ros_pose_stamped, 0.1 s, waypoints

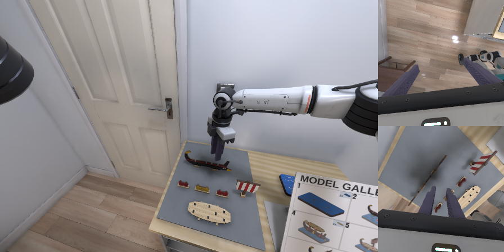R 527 -168 176, 0 0 -100, -98 -18 0, 30. L 329 501 368, 0 0 -100, 0 -100 0, 128. Base. Camera 158 -10 592, 82 -9 -57, -11 -99 0
right_pose: {position: {x: 0.5272, y: -0.1678, z: 0.1758}, orientation: {x: 0.767, y: -0.642, z: 0.000, w: 0.001}}
right_gripper: {position: 0.0298}
left_pose: {position: {x: 0.3291, y: 0.5014, z: 0.3683}, orientation: {x: -1.000, y: 0.000, z: 0.000, w: 0.001}}
left_gripper: {position: 0.1280}
base: {forward: 0.0000, left: 0.0000, turn_left: 0.000}

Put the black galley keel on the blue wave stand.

right_pose: {position: {x: 0.5544, y: -0.1747, z: 0.1381}, orientation: {x: 0.661, y: -0.751, z: 0.001, w: 0.000}}
left_pose: {position: {x: 0.3290, y: 0.5013, z: 0.3685}, orientation: {x: -1.000, y: 0.000, z: 0.000, w: 0.000}}
